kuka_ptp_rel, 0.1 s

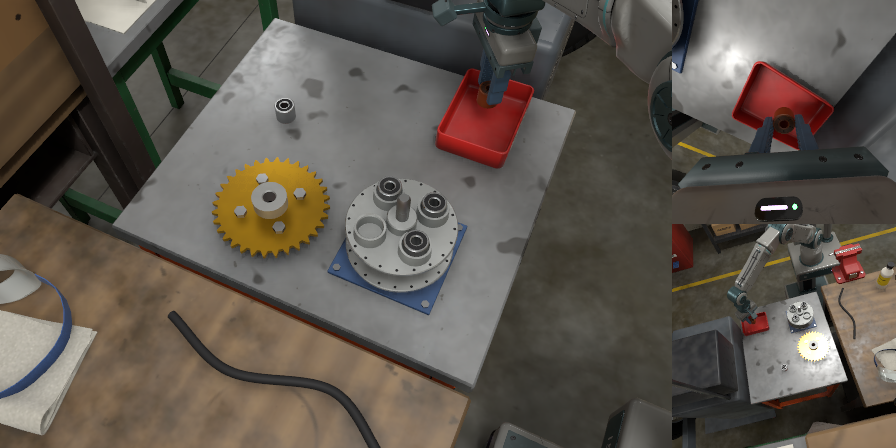R joints 42 42 -9 70 6 68 -87, 482 -451 45, -1 0 -100, 59 -80 0, 31. Torso joints 435. Camera 383 213 702, 26 -46 -85, -90 -44 -4

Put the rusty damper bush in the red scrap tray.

PTP_REL {A1 0.05, A2 0.48, A3 0.08, A4 0.40, A5 0.04, A6 -0.86, A7 -0.05}
GRIP(20.6)
